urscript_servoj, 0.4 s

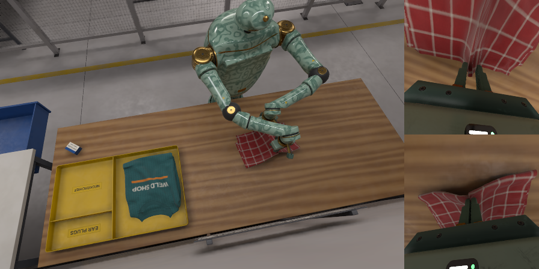R joints 84 0 -73 50 104 -112 -94, 598 -16 86, 1 1 -100, -3 -100 -1, 2. L joints 95 9 -100 93 114 -95 112, 443 -17 76, -1 0 -100, -3 -100 0, 20. Torso joints 288. Base. Camera 811 -525 1137, -40 14 -91, 39 92 -3
servoj([1.4654, -0.0076, -1.2696, 0.8697, 1.8141, -1.9635, -1.6418]) # right
rq_move(251) # right
servoj([1.6631, 0.1597, -1.7487, 1.6256, 1.9983, -1.6562, 1.9497]) # left
rq_move(209) # left
set_torso([0.288])
set_base([0.000, 0.000, 0.0000])

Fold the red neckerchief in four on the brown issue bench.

rq_move(255) # right
servoj([1.6528, 0.1631, -1.7535, 1.6233, 1.9790, -1.6493, 1.9441]) # left
rq_move(154) # left
